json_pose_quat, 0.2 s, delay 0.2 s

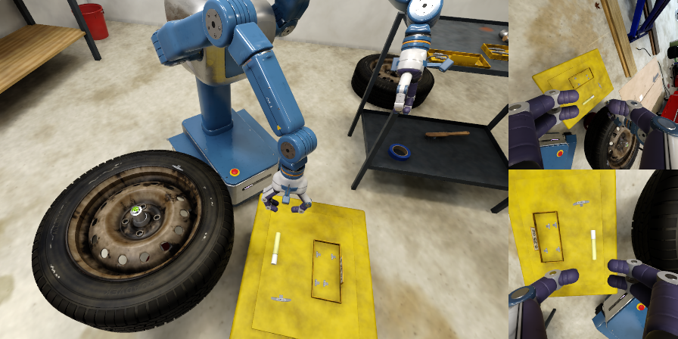R 651 -171 587, 12 -11 -99, -72 -70 -1, 36, tips 0 -27 129, 12 26 131, -12 26 131. L 693 130 842, 45 -44 -78, 17 -81 56, 37, tips 0 28 129, 12 -26 130, -12 -26 130. Camera 914 -479 1239, -52 38 -77, 56 83 3
{"right": {"position": [0.651, -0.171, 0.587], "rotation": [0.028, 0.918, -0.388, 0.078], "gripper": 0.036, "thumb": [0.000, -0.027, 0.129], "index": [0.012, 0.026, 0.131], "middle": [-0.012, 0.026, 0.131]}, "left": {"position": [0.693, 0.130, 0.842], "rotation": [0.268, 0.931, 0.148, 0.200], "gripper": 0.037, "thumb": [0.000, 0.028, 0.129], "index": [0.012, -0.026, 0.130], "middle": [-0.012, -0.026, 0.130]}}

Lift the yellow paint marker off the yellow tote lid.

{"right": {"position": [0.652, -0.172, 0.548], "thumb": [0.000, -0.027, 0.130], "index": [0.012, 0.027, 0.131], "middle": [-0.012, 0.027, 0.131]}, "left": {"position": [0.694, 0.129, 0.804], "thumb": [0.000, 0.029, 0.129]}}
